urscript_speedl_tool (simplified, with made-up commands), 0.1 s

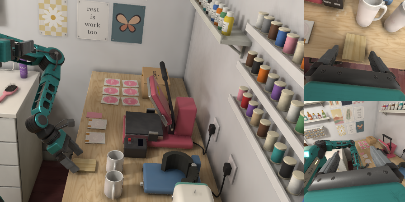R -334 339 875, 12 20 97, 99 -6 -11, 94. L -188 841 1045, 67 74 3, 5 0 -100, 94. Camera 869, 5 47 88, 99 -11 0

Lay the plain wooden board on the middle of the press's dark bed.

right: speedl(in_tool([0.000, 0.000, 0.000, 0.00, 0.00, 0.00]), a=5)
right: rq_move(0)
left: speedl(in_tool([-0.021, 0.004, 0.016, 0.00, 0.00, 0.00]), a=5)
left: rq_move(0)
